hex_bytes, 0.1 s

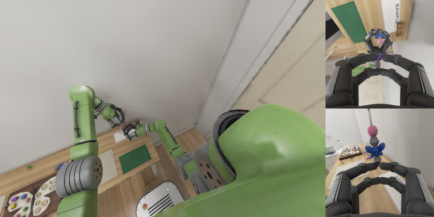R -266 691 363, -98 16 -10, -9 10 99, 3, tips 18 -12 131, 18 7 131, -18 6 130, -18 -6 130. L -246 548 368, 37 92 9, -25 0 97, 9, tips 18 12 130, 18 -13 131, -18 -5 131, -18 6 131. Base. Camera 802, 0 76 65, 100 0 0

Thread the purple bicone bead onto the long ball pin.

800800800800800800FFD800800800800800800800800800800800800819800816800800800FFF800800800800800800800800800800800800800800800
